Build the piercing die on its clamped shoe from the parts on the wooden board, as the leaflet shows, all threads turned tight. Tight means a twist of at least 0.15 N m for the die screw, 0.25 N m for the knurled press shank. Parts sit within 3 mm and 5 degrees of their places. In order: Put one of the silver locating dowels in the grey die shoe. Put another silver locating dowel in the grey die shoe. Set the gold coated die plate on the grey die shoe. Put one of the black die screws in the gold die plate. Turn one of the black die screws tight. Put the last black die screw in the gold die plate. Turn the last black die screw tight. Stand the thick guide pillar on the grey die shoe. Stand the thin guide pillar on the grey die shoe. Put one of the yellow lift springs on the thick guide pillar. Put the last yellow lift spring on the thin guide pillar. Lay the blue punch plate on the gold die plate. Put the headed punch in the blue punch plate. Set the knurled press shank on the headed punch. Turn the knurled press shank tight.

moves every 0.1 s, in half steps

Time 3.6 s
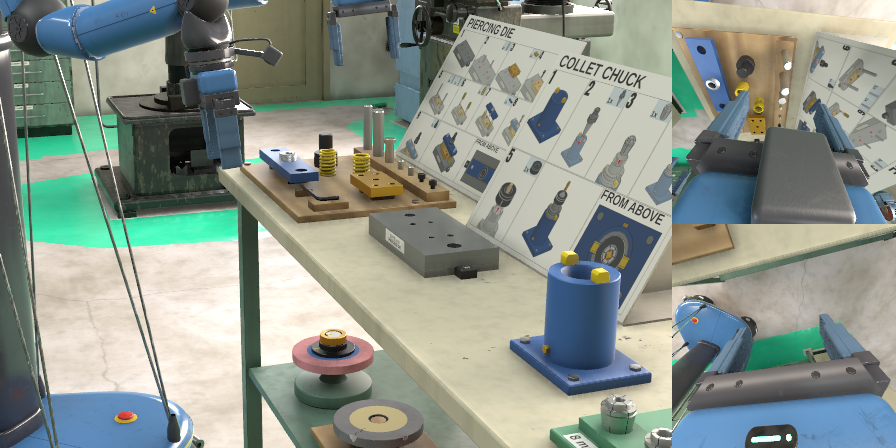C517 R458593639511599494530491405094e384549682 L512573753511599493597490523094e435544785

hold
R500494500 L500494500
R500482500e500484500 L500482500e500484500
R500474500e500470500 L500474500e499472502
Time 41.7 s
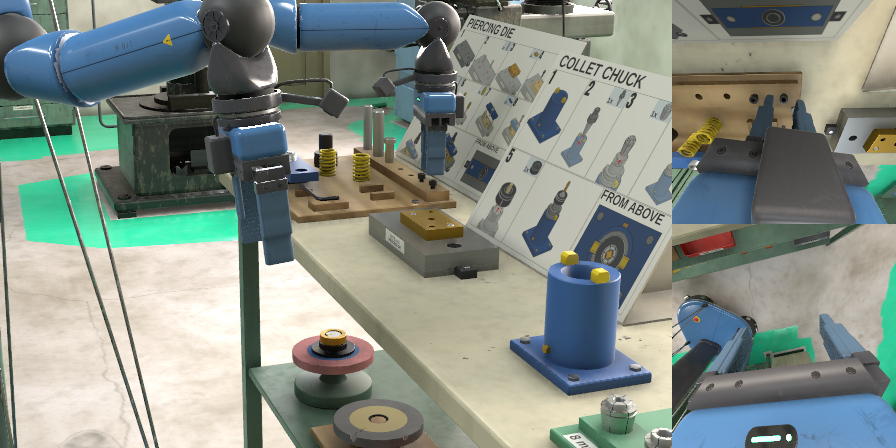C517 R480588522511599494530491405094e406544565 L537609689500600500513500401030e457541686

L503526499503500499500
L502524501
L500516500500500500500
L500508500
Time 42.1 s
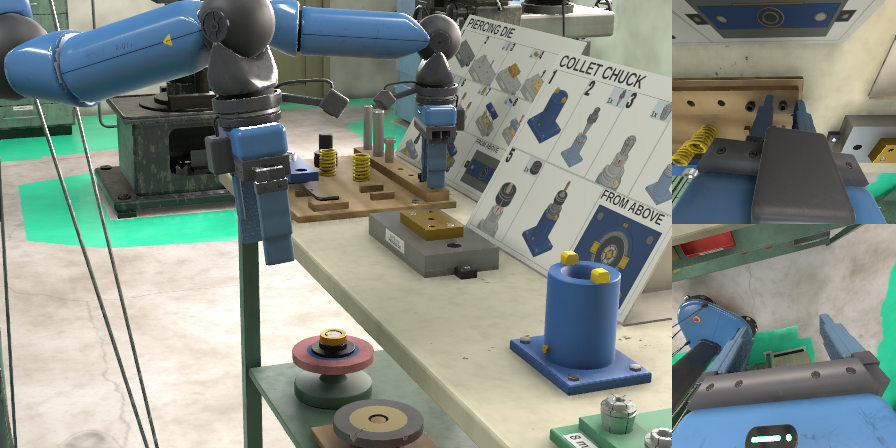C517 R480588522511599494530491405094e406544565 L537614689500600500513500401030e458541686

hold
hold
L497500501500500500470
hold
L500500500
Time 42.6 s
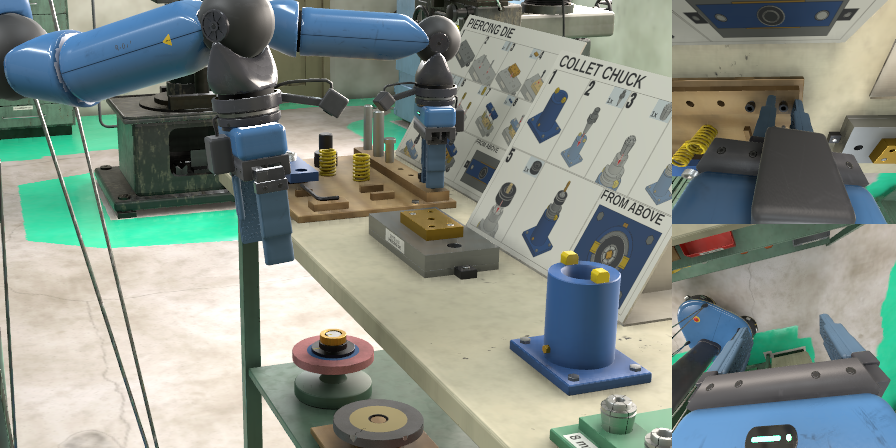C517 R480588522511599494530491405094e406544565 L537614689500600500513500401017e458541686

hold
hold
hold
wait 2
L500480500
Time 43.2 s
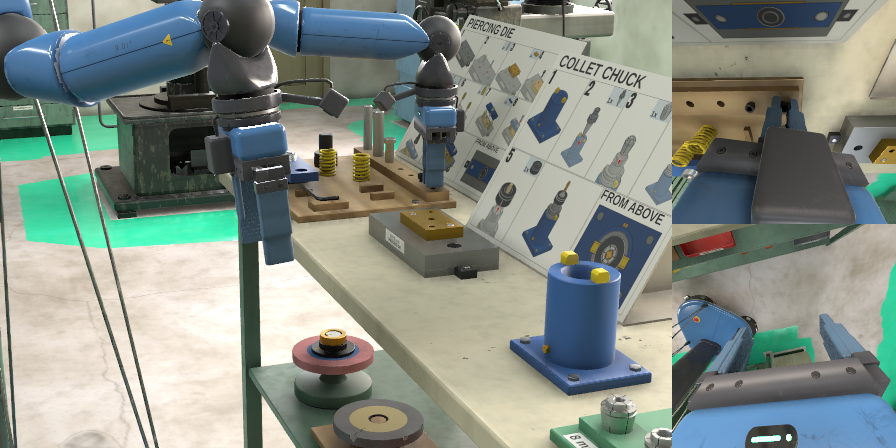C517 R480588522511599494530491405094e406544565 L537613689500600500513500401012e458540686

L499462497
L497452486500494500500
L495452471500484500500
L495460442500468500500
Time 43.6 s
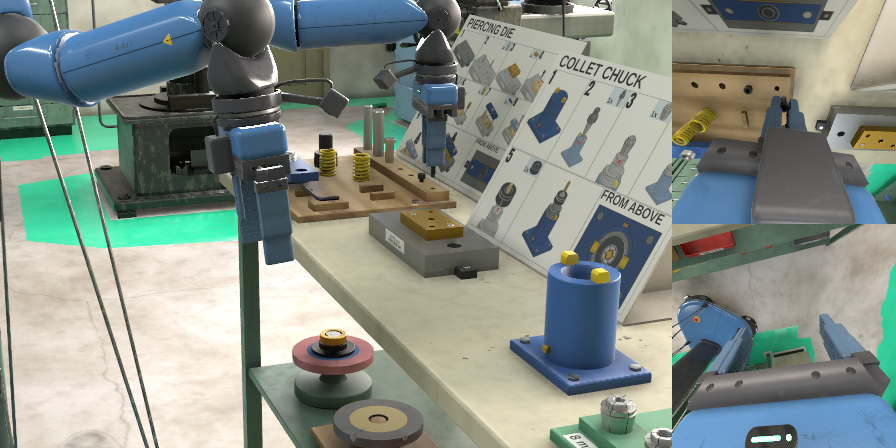C517 R480588522511599494530491405094e406544565 L537603684501600501522500403012e456542685

L493470415500454500500
L493482400499448502500
L492492397499446502500
L492496397500446500500
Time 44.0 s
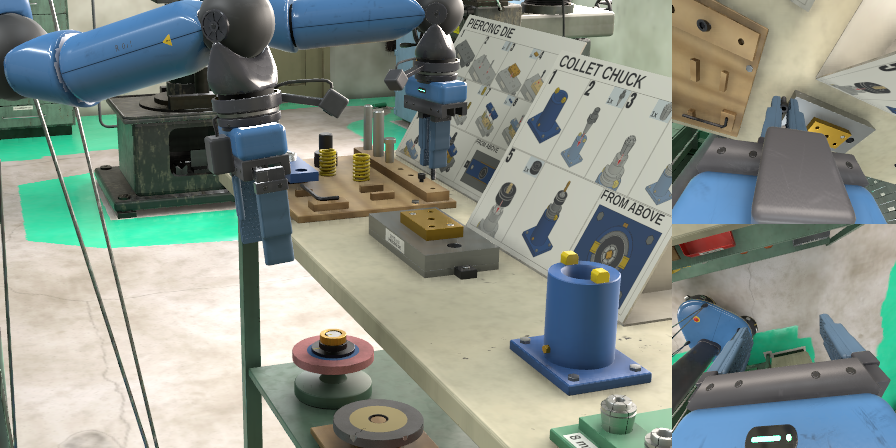C517 R480588522511599494530491405094e406544565 L535600662500600501558501419012e456541677

L492498397498446499500
L492500397498446499500
L490500401498446499500
L491500406498450499500
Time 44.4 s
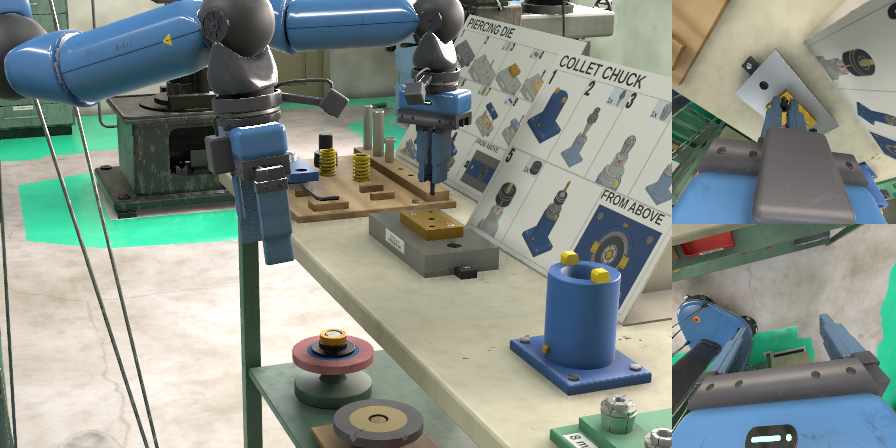C517 R480588522511599494530491405094e406544565 L533600640500600501586500449012e458539669

L493502415498456499500
L494504427499462502500
L496504440499466502500
L497504453498474499500
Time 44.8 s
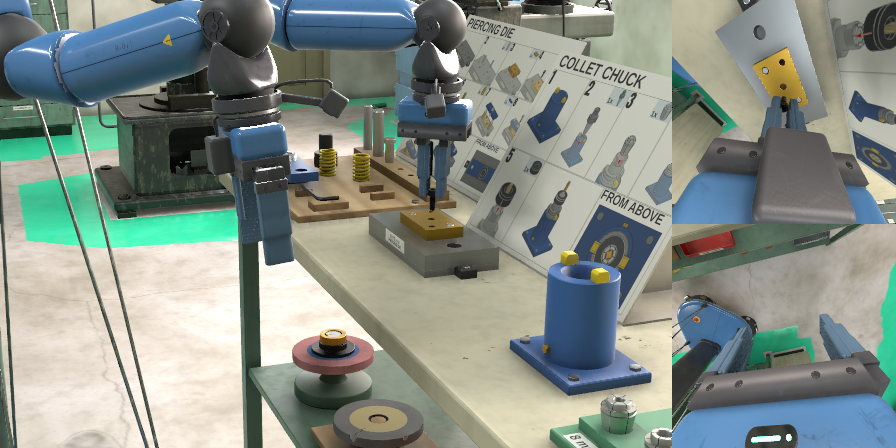C517 R480588522511599494530491405094e406544565 L531601624499600500597501475012e461536661

L497506465498480499500
L497506475498486499500
L497508486500492500500
L499506494
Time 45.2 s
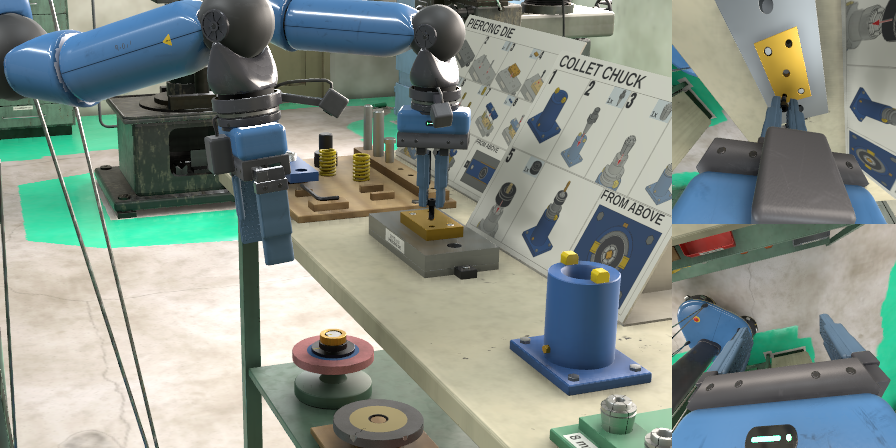C517 R480588522511599494530491405094e406544565 L531603620500600500599500484012e461534658

hold
hold
hold
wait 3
L500502500
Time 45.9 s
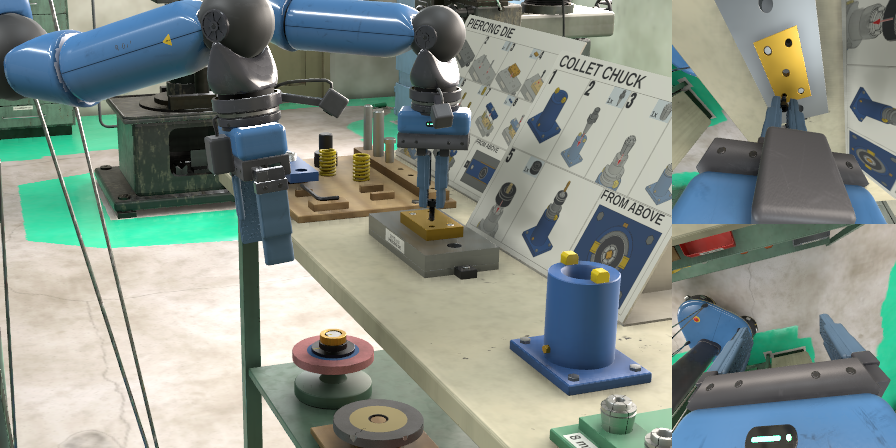C517 R480588522511599494530491405094e406544565 L531603619500600500599500483012e462534658

L500506500
L500508500
L500508500
L500508500
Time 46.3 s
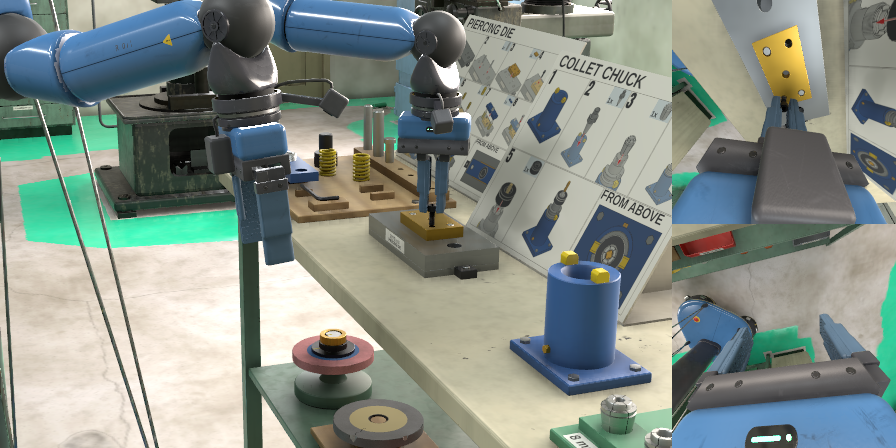C517 R480588522511599494530491405094e406544565 L531605619500600500599500483012e462533658

L500510500
L500516500
L500518500
L499514502
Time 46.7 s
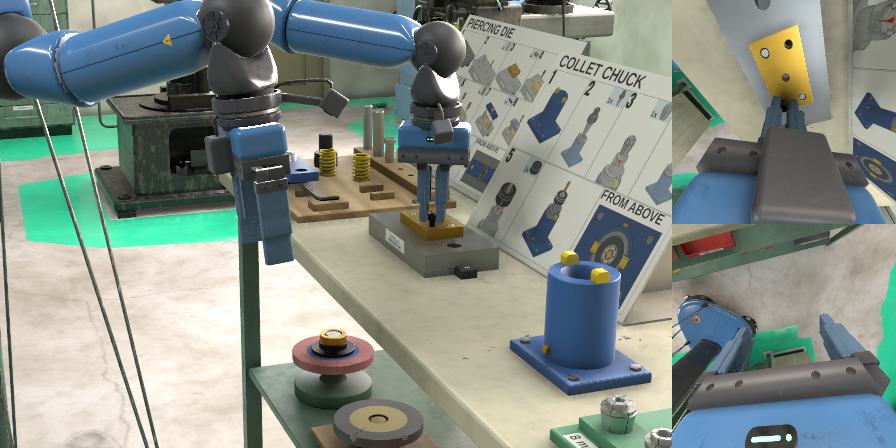C517 R480588522511599494530491405094e406544565 L531608619500600500599500483012e463533657

L499510502
hold
hold
hold
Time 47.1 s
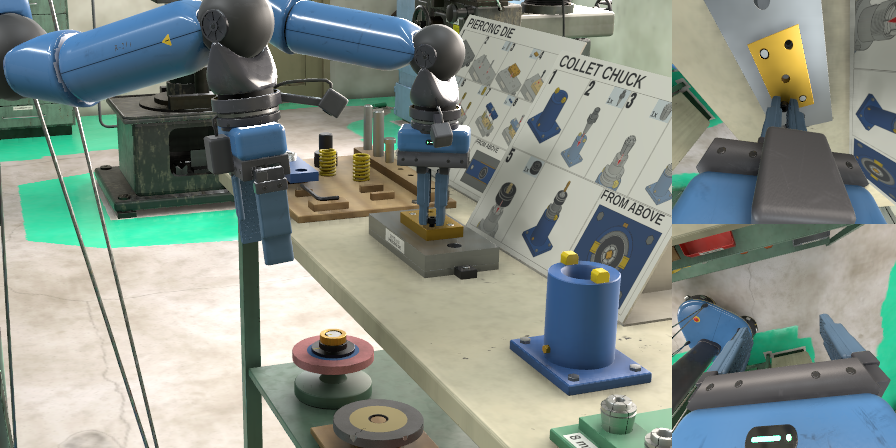C517 R480588522511599494530491405094e406544565 L531609619500600500599500483012e463533657

L500502500500544500500
L500502500500590500500
L500502500500606500500
L500502500500606500500
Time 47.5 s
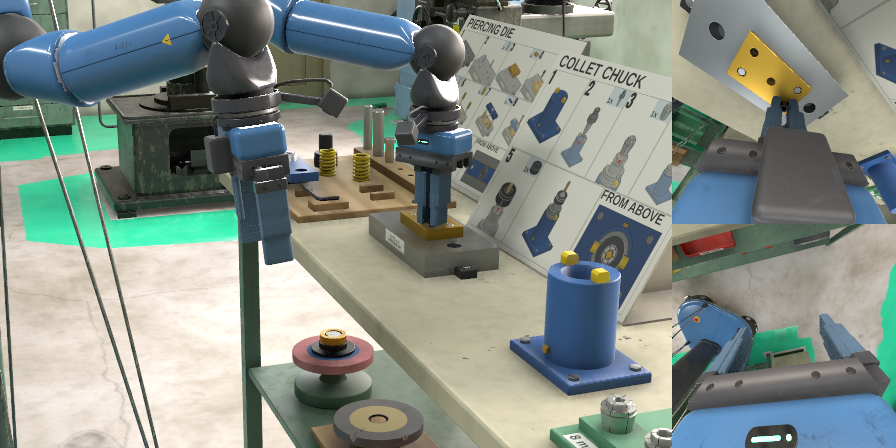C517 R480588522511599494530491405094e406544565 L531609619500600500570500428012e463533657

L500502500500606500500
L500502500500606500500
L500502500500606500500
L500502500500606500500
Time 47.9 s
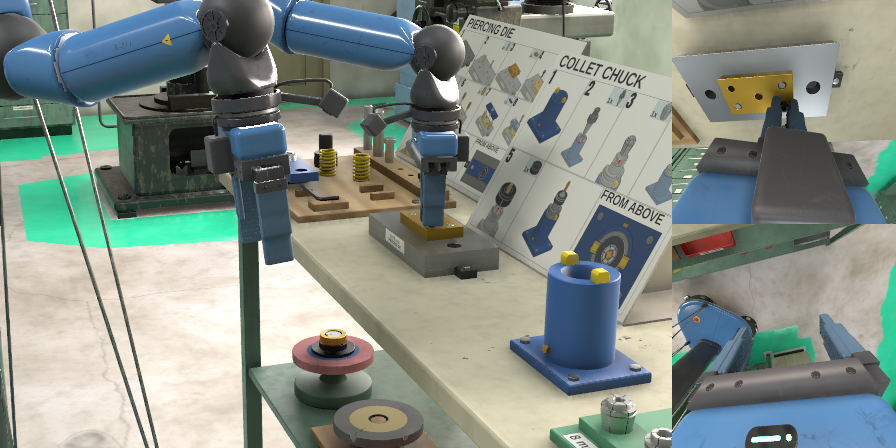C517 R480588522511599494530491405094e406544565 L531609620500600500497500400012e463533657

L500502500500608500500
L500502500500608500500
L500502500500608500500
L500502500500606500500
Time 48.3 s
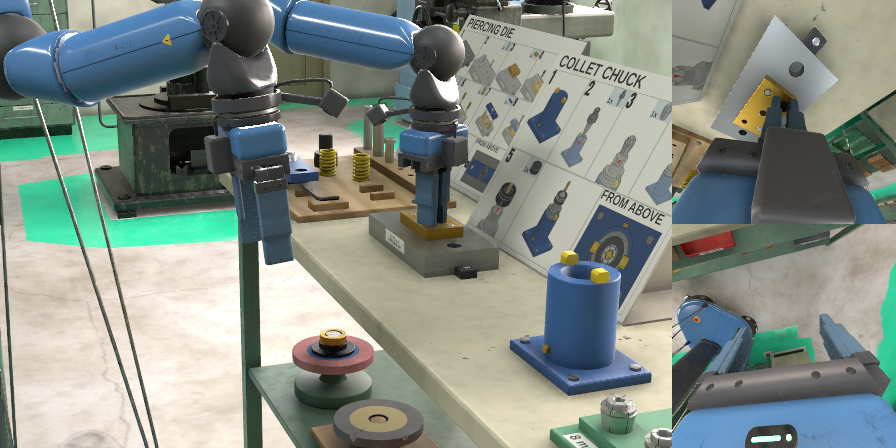C517 R480588522511599494530491405094e406544565 L531609620500600500426500433012e463533657

L500502500500606500500
L500502500500608500500
L500502500500608500500
L500502500500606500500
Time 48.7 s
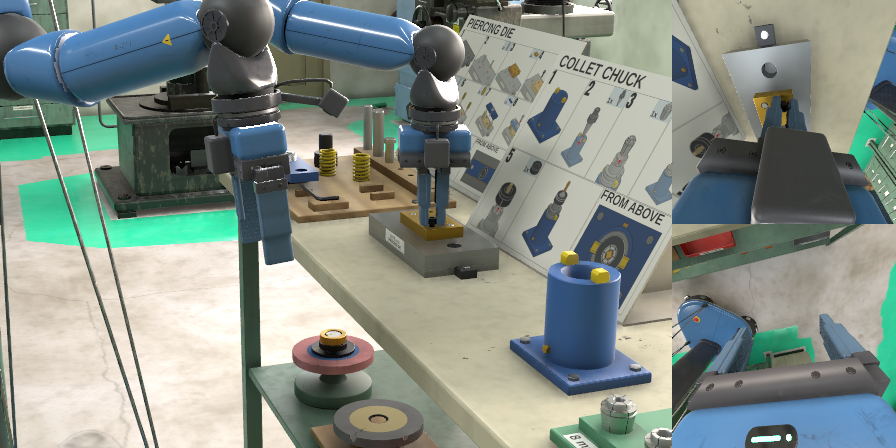C517 R480588522511599494530491405094e406544565 L531609620500600500400500508012e463533657

L500502500500606500500
L500502500499606502500
L500502500499606502500
L500502500500608500500
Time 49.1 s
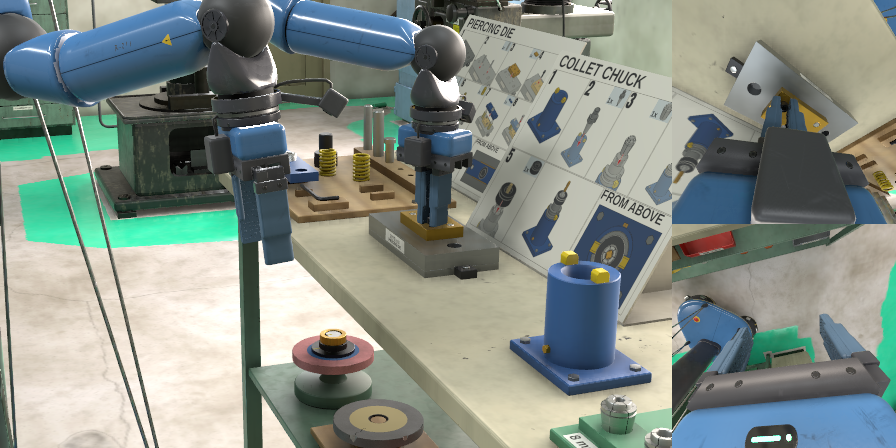C517 R480588522511599494530491405094e406544565 L531609620500600500436500577012e463532657

L498502499500608500500
L498502499500606500500
L498502499500606500500
L500502500500600500510
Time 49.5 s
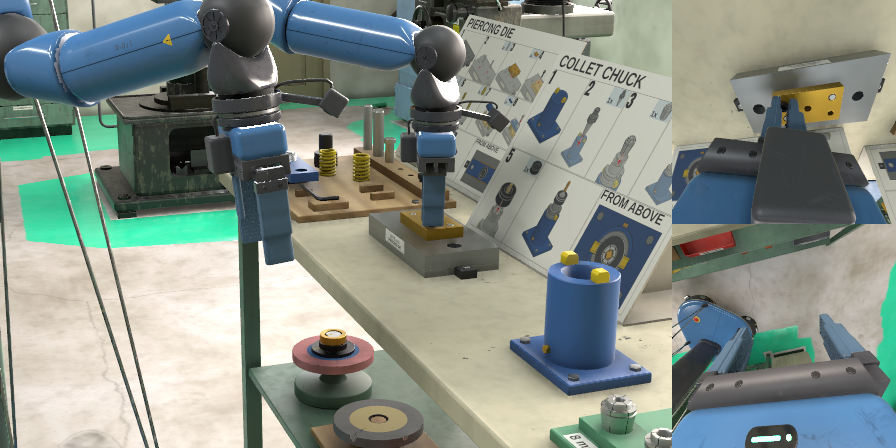C517 R480588522511599494530491405094e406544565 L531609619500600500511500599012e463532657

L500502500500562500500
L500502500500522500500
hold
L500500500500492500500
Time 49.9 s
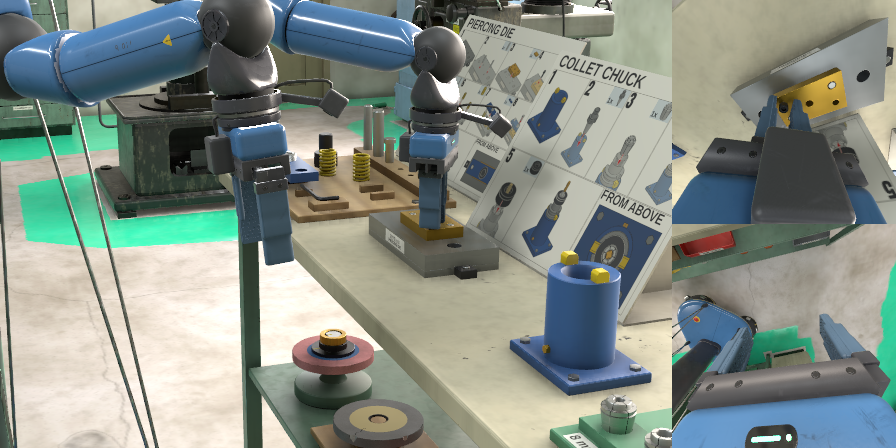C517 R480588522511599494530491405094e406544565 L531610619500600500528500596022e463532657

L500498500500454500500
L498498499500414500500
L500498500500394500500
L499500502500390500500
